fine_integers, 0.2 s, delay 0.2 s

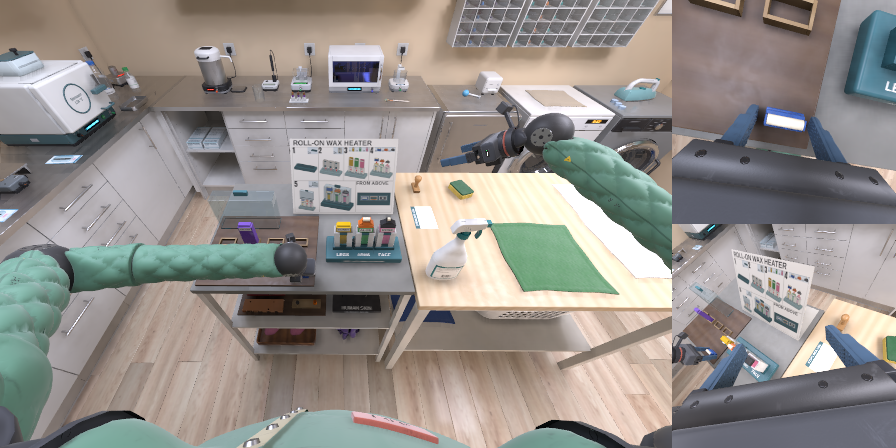R 783 -335 1262, 54 59 -60, 71 -71 -6, 110. L 590 125 928, 37 0 -93, 0 -100 0, 69. Base. Camera 143 -1 1672, 67 1 -74, 2 -100 0
78308,-33459,126203,-23316,-9224,-11214,11000,58952,12515,92804,-30821,-58,-5934,6936,0,0,0

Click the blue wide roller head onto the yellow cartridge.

78281,-33454,126223,-23312,-9222,-11214,11000,58945,12525,92794,-30842,-69,-5993,3836,1,-1,-3
